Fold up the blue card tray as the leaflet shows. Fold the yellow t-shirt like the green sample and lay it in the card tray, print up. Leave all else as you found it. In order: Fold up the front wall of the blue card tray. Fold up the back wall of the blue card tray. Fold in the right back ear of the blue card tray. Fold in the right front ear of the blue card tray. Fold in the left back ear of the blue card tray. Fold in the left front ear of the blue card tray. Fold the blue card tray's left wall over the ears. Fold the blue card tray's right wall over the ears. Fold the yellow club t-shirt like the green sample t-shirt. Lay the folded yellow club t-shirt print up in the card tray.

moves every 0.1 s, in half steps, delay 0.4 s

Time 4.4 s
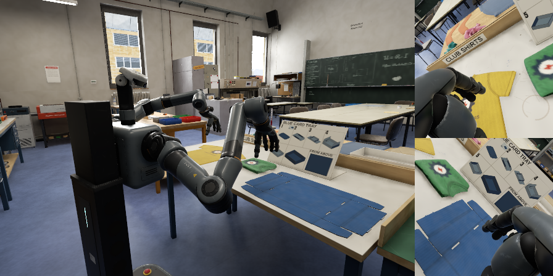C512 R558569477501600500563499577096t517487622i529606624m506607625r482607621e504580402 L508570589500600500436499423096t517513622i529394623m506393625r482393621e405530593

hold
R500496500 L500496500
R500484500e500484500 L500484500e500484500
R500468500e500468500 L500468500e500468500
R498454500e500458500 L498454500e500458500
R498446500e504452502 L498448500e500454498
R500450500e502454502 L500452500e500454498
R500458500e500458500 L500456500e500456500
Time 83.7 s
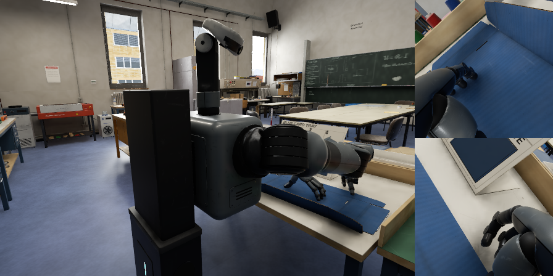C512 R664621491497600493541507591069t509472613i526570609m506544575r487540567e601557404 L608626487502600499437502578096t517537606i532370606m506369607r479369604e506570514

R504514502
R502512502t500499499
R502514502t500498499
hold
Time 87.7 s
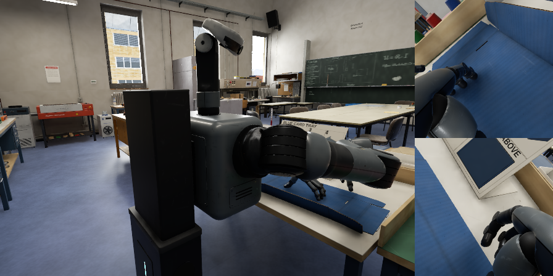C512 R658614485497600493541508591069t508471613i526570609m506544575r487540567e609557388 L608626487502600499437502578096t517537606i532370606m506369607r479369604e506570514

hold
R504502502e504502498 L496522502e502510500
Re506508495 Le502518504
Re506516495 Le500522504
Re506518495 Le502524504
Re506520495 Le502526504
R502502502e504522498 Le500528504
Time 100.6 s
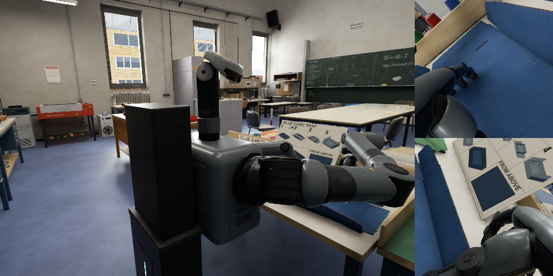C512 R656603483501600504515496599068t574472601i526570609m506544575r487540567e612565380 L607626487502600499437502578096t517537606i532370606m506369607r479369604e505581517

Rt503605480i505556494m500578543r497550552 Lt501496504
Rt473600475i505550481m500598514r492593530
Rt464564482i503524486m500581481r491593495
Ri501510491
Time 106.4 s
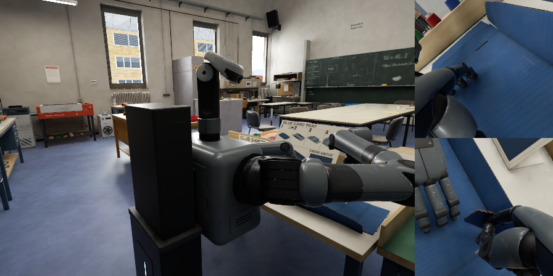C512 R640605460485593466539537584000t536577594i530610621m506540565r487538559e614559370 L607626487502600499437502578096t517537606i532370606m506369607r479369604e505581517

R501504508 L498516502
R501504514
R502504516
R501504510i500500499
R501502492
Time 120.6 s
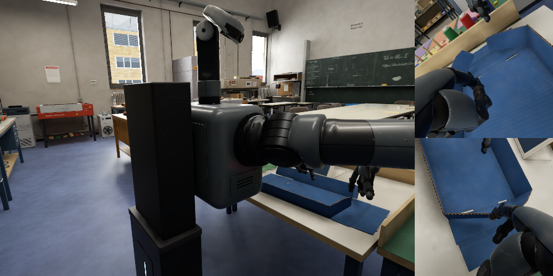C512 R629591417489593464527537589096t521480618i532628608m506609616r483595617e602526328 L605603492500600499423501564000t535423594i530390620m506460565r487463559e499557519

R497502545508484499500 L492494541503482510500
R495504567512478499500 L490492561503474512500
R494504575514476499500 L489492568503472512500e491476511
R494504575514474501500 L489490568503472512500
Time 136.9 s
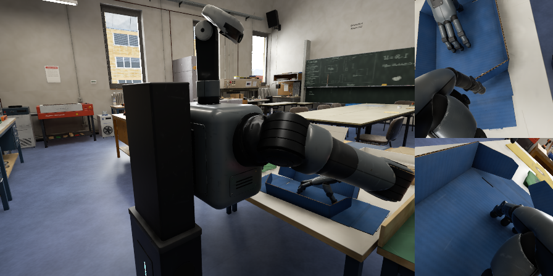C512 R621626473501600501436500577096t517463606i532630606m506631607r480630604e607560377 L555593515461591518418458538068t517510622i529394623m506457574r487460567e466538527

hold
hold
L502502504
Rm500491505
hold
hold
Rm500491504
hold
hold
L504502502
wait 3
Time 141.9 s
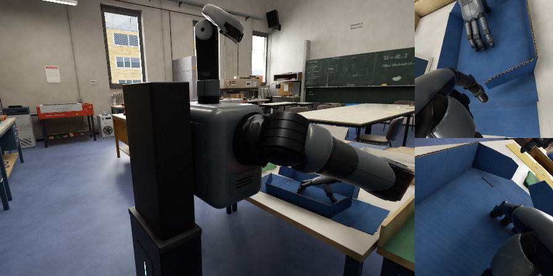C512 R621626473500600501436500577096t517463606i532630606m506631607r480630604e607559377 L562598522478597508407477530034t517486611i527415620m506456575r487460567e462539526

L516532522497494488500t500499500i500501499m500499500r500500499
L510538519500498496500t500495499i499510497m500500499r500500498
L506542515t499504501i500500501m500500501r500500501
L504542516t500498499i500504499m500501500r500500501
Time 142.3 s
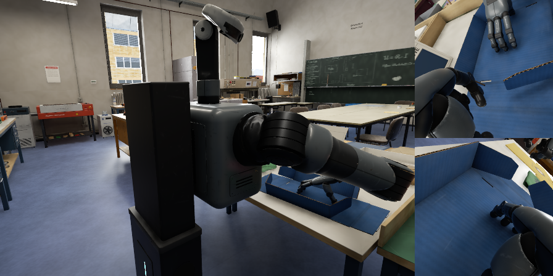C512 R621626473500600501436500577096t517463606i532630606m506631607r480630604e607559377 L568602527492600502403492523021t517479608i526427609m506456575r487460567e460543525

L504542516t500503501i500497502m500500501
L504536516i500498501
L503524510
hold
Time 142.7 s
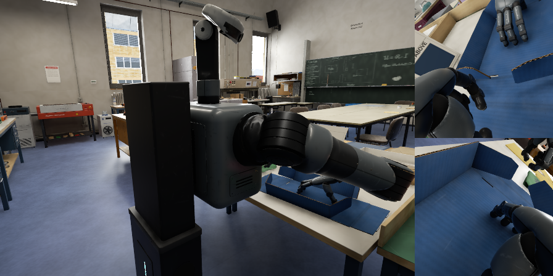C512 R621626473500600501436500577096t517463606i532630606m506631607r480630604e607559377 L571609532500600500402500519013t517474607i526434607m506456574r487460565e460547525

hold
Li500502501
Li499507502
Li499511494
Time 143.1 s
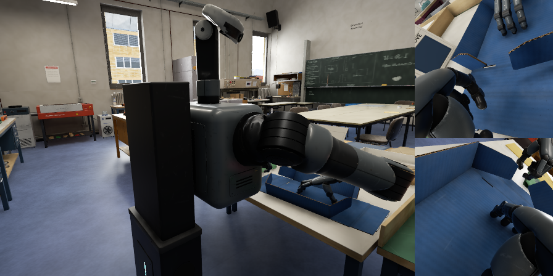C512 R621626473500600501436500577096t517463606i532630606m506631607r480630604e607559377 L571616534500600500402500518017t517477608i526431609m506456575r487460567e462550524

Li499512494
Li499511493
Li499510493
Li499509492
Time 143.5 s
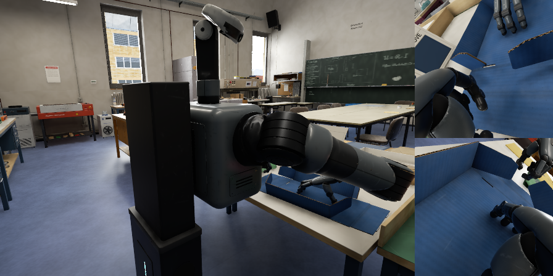C512 R621626473500600501436500577096t517463606i532630606m506631607r480630604e607559377 L571616534500600500402500518015t517477608i526435610m506456575r487460567e462550524

Li500509492
Li500508491
Rt500507505 Li500507491
Li500506491
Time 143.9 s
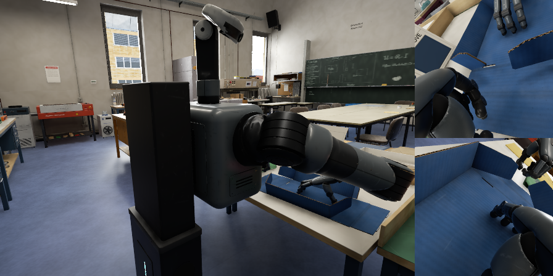C512 R621626473500600501436500577096t517463606i532630606m506631607r480630604e607559377 L571616534500600500402500518008t517477608i524450600m506456575r487460567e462550524

Li500505490
Li500505490
L502504502i500504491
L502518502i500501493
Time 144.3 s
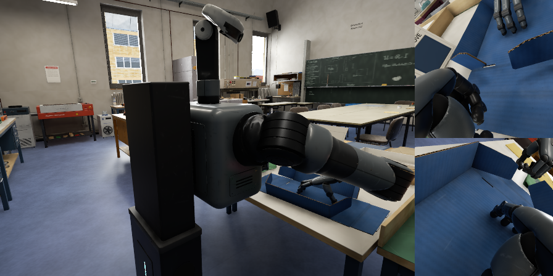C512 R621626473500600501436500577096t517463606i532630606m506631607r480630604e607559377 L571616534500600500402500518003t517477608i524460589m506456575r487460567e462550524

L502532504i500499495
L502538504i500499497
L502536504
L502528502
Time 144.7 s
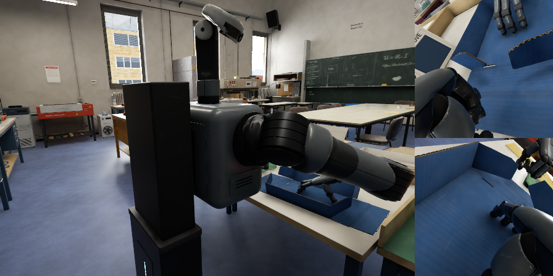C512 R621626473500600501436500577096t517463606i532630606m506631607r480630604e607559377 L571617534500600500402500518000t517477608i524465577m506456575r487460567e462550524

L502516502
L502510502
L502510502
L502510502
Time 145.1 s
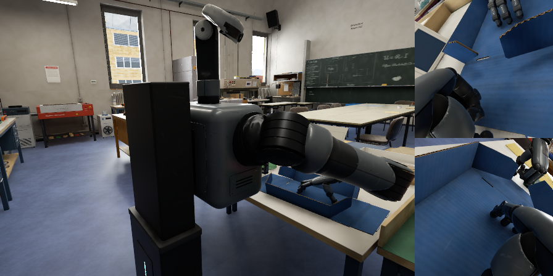C512 R621626473500600501436500577096t517463606i532630606m506631607r480630604e607559377 L571624535500600500402500518000t517477608i524464573m506456575r487460567e463554523

L502510502
hold
hold
L504506500
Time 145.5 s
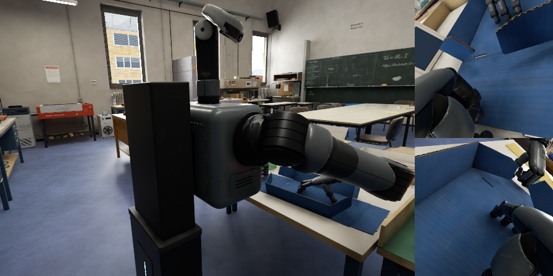C512 R621626473500600501436500577096t517463606i532630606m506631607r480630604e607559377 L571626535500600500402500518000t517477608i524464573m506456575r487460567e463555523

L506506497
L506506497
Rt500507506 L506508497
L506508495
L506506495
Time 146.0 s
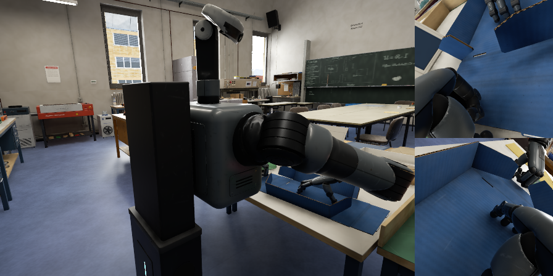C512 R621626473501600501436500577096t517463606i532630606m506631607r480630604e607559377 L571626535500600500402500518001t517477607i524464573m506456575r487460567e464555523

L508506495
L508506495
L508506495
L508506495
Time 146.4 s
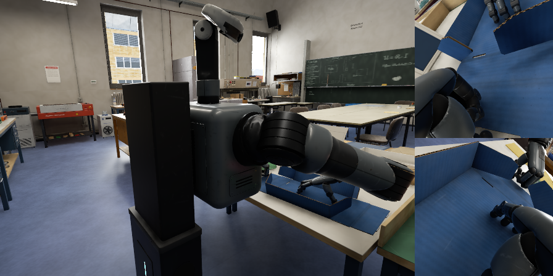C512 R621626473501600501436500577096t517463606i532630606m506631607r480630604e607559377 L572626534500600500402500518000t517477607i524464573m506456575r487460567e464556523

hold
L506508495
hold
hold
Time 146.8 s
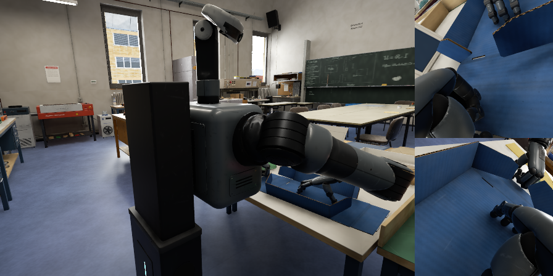C512 R621626473501600501436500577096t517463606i532630606m506631607r480630604e607559377 L572626533500600500402500518001t516478607i524464573m506456575r487460567e465556523

L506504497
L506500497
L506496497
L506494497
Rm500492506 L506490497
L506486497
L506482495
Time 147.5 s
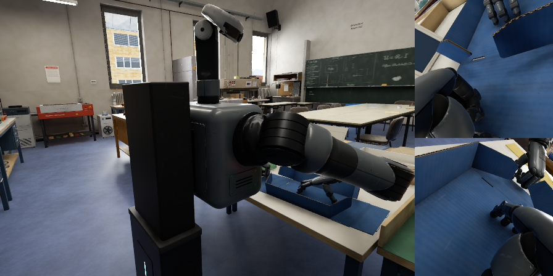C512 R621626473500600501436500577096t517463606i532630606m506631607r480630604e607560377 L573626533499600500402499519001t516478608i524464573m506456575r487460567e465556523

Rm500492505 L508480495
L510478495
Rm500492504 L509474493e501484506
L511468491
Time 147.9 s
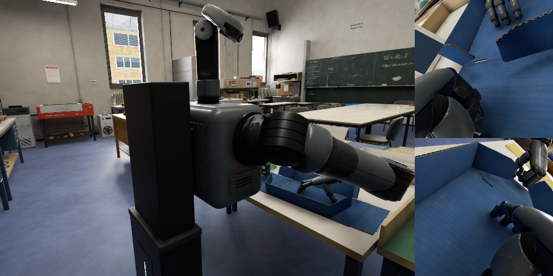C512 R621626473500600501436499577096t517463606i532630606m506631608r480630604e607559377 L573624533500600500402500519002t516478608i524464573m506456575r487460567e464555523

L515464488
Rm500492504 L518462484
L518464482
Rm500492503 L515478486
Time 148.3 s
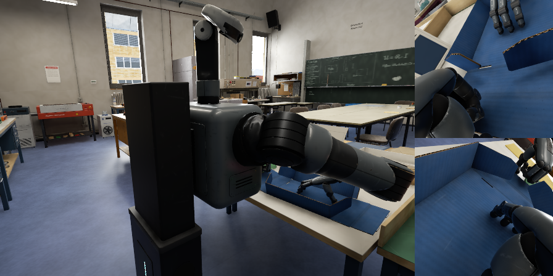C512 R621626473500600501436499577096t517463606i532630606m506631608r480630604e607560377 L573619532500600500402500518002t515479609i524464573m506456575r487460567e464553524

L511492493
hold
Rt499507505
L508498495
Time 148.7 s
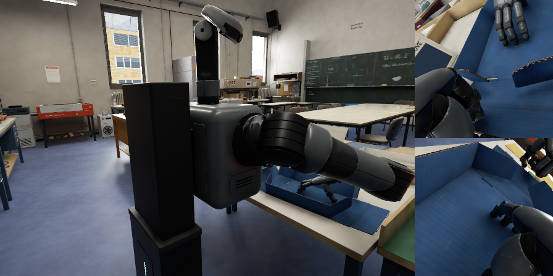C512 R621626473500600501436499577096t517463606i532630606m506631608r480630604e607560377 L575611529500600500402500519002t515479609i524464573m506456575r487460567e464550525

L513488489498500496500
Rm500492505 L518474482497500492500
L524470475497500490500
Rt500507505 L529472471497500490500
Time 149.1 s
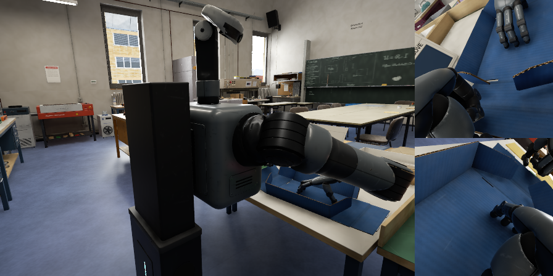C512 R621626473501600501436500577096t517463606i532630606m506631607r480630604e607560377 L576610529500600500402500519002t515479609i524464573m506456575r487460567e465550525

L533474466497500488500
L533476466497500486500
Rm500492505 L531482469496498484500
L531486469498500484500
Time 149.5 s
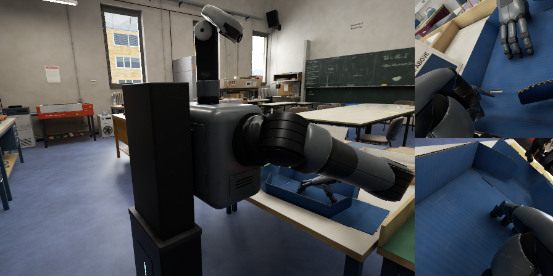C512 R621626473501600501436500577096t517463606i532630606m506631607r480630604e607560377 L578606526504600499402504519002t515479609i524464573m506456575r487460567e464549525

L531490469499500488500
L531494469497500490500
L531498469497500490500
L527502471497500490500
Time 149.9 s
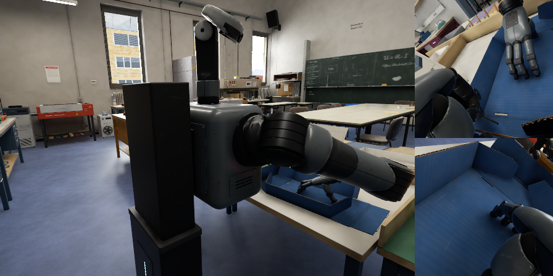C512 R621626473501600501436500577096t517463606i532630606m506631607r480630604e607560377 L584600519514599497403515518002t516478608i524464573m506456575r487460567e465551525

L518504482
hold
hold
hold
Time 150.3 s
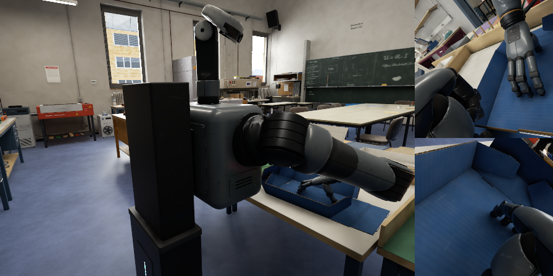C512 R621626473501600501436500577096t517463606i532630606m506631607r480630604e607560377 L590598512522597496404522518001t517478608i524464573m506456575r487460567e467554524

hold
Rt501507506 L506508497500500496500
L507512493499500492500
L509514493497500492500
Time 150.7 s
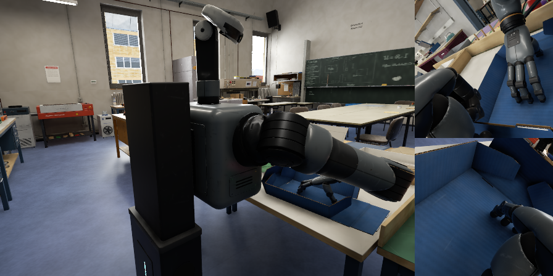C512 R621626473500600501436500577096t517463606i532630606m506631607r480630604e607560377 L592598511523597495405524518001t517477608i524464573m506456575r487460567e468556524

L510512495497500494500
L510512495500500496500
L509512493500500496500
L511514493500500496500
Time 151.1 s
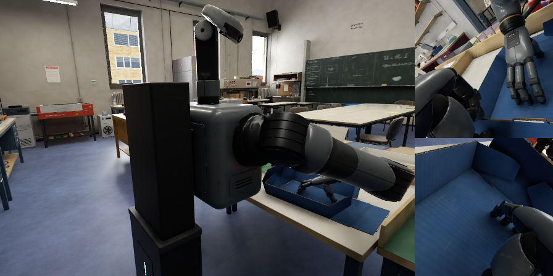C512 R621626473501600501436500577096t517463606i532630606m506631607r480630604e607560377 L592599510527596495405527518001t517477608i524464573m506456575r487460567e468557523

L511518493500500496500
L509520493497498494500
L508520495
L506516499500500498500
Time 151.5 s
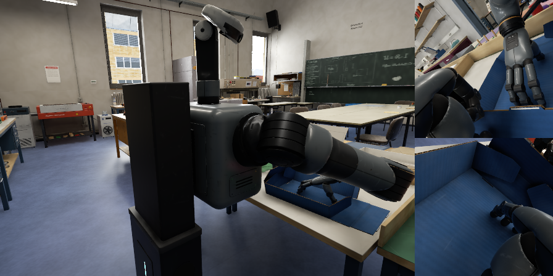C512 R621626473501600501436500577096t517463606i532630606m506631607r480630604e607560377 L594600508530595494407531518000t517477608i524464573m506456575r487460567e467560522

hold
hold
Li500501500
L502508502500502500500
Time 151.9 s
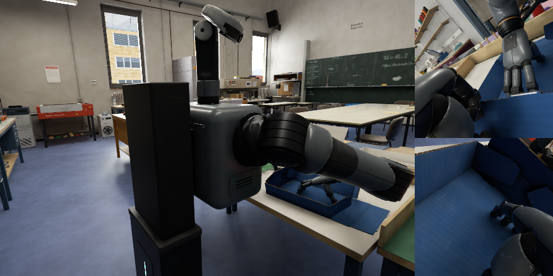C512 R621626473501600501436500577096t517463606i532630606m506631607r480630604e607560377 L595603506533594493407534517000t517477607i524464573m506456575r487460567e468563521

L502508500498512498500
Rt500507506 L502506498498524498500
L500504500498530496500
L500502500496530496500i500499499
L500502498496530496500i500498499e517486506
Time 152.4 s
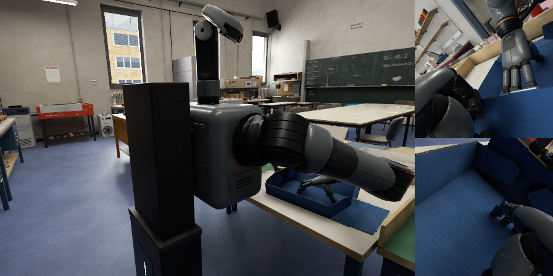C512 R621626473501600501436500577096t517463606i532630606m506631607r480630604e607560377 L595603506534594493408535519000t517477607i524465573m506456575r487460567e468563521

L500500496498532496500i500498500
Rt500507505 L500500496498532496500
L500502496496532496500i500501501
L500502498496532496500
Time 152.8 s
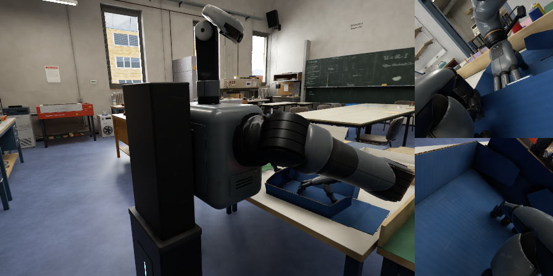C512 R621626473501600501436500577096t517463606i532630606m506631607r480630604e607560377 L595603505534592484415538537000t517477608i524465572m506456575r487460567e470556524

L500502498496532496500
L500502498496530496500
L500502498498528496500
L500502500500518498500
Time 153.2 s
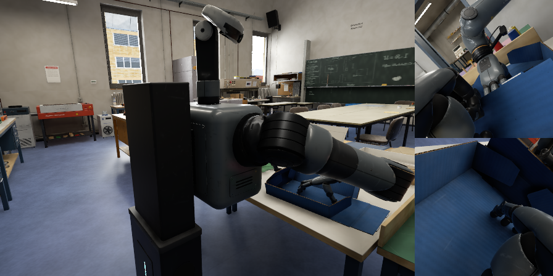C512 R621626473500600501436500577096t517463606i532630606m506631607r480630604e607560377 L594603504533591474427542554001t517477608i524464573m506456575r487460567e474559523

hold
hold
Lt499503506i500501504m500500506r500504502
Li500500506m500497509r500499507
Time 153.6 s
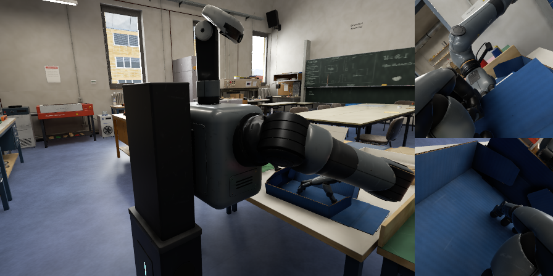C512 R621626473500600501436500577096t517463606i532630606m506631607r480630604e607560377 L593602503530589466441545566000t517477608i524464573m506456575r487460567e481562521

Lt499504506i500496510m500496509r500498509
Lt499504506i500496510m500495509r500497509
Lt499504505i500495510m500495509r500496509
Lt499504504i500494509m500494509r500496509
Lt499505503i500494508m500493509r500495509
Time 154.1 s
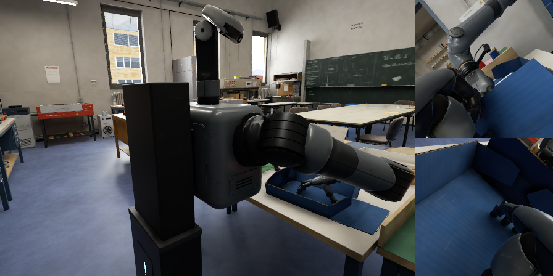C512 R621626473500600501436500577096t517463606i532630606m506631607r480630604e607560377 L593602503529589465443545568002t517479612i524465576m506456580r487462569e481562521

Lt499504503i500496507m500492509r500494509
Lt499503502i500498505m500492508r500495508
Lt500502502i500499505m500491508r500497506
Lt500503501i500499504m500490507r500498505
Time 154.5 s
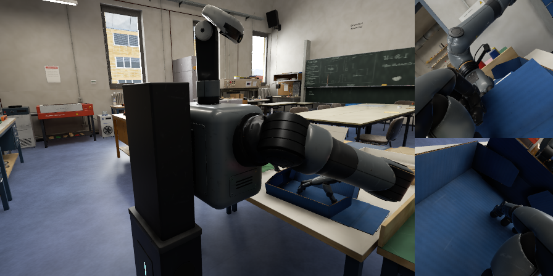C512 R621626473500600501436500577096t517463606i532630606m506631607r480630604e607560377 L593603503529589465442545568013t515484619i524459589m506450590r487457582e481562521

Li500499504m500490507r500499505
Lt499503501i500499504m500493506r500499505
Li500499504m500499504r500499505
Rt500508506 Lt499502501i500499504m500506502r500499505
